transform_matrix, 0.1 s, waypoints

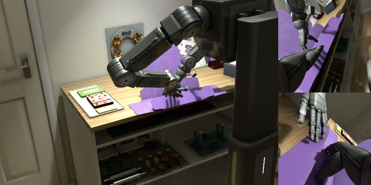R 430 2 855, 1 -1 -100, 21 98 -1, 68, tips 10 4 106, 17 89 104, 3 79 105, -11 84 102, -24 83 88. L 308 92 867, -3 3 -100, -73 68 5, 26, tips 47 -87 63, 23 -122 80, 6 -129 86, -16 -125 77, -34 -103 71. Base. Camera -880 991 1597, 79 -47 -40, -53 -84 -7
right matrix: -0.978 0.208 0.006 0.430 0.208 0.978 -0.007 0.002 -0.008 -0.006 -1.000 0.855; gripper: 0.068; thumb: 0.010 0.004 0.106; index: 0.017 0.089 0.104; middle: 0.003 0.079 0.105; ring: -0.011 0.084 0.102; little: -0.024 0.083 0.088
left matrix: -0.678 -0.734 -0.034 0.308 -0.735 0.677 0.030 0.092 0.001 0.045 -0.999 0.867; gripper: 0.026; thumb: 0.047 -0.087 0.063; index: 0.023 -0.122 0.080; middle: 0.006 -0.129 0.086; ring: -0.016 -0.125 0.077; little: -0.034 -0.103 0.071
base: 0.000 0.000 0.000

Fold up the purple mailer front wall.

right matrix: -0.976 0.217 0.000 0.428 0.217 0.976 0.001 -0.001 0.001 0.001 -1.000 0.847; gripper: 0.076; thumb: 0.012 -0.002 0.105; index: 0.017 0.090 0.103; middle: 0.003 0.082 0.105
left matrix: -0.665 -0.747 0.001 0.299 -0.747 0.665 -0.003 0.093 0.001 -0.003 -1.000 0.868; gripper: 0.027; thumb: 0.046 -0.087 0.062; index: 0.023 -0.121 0.080; middle: 0.000 -0.130 0.083; ring: -0.015 -0.123 0.079; little: -0.034 -0.103 0.070
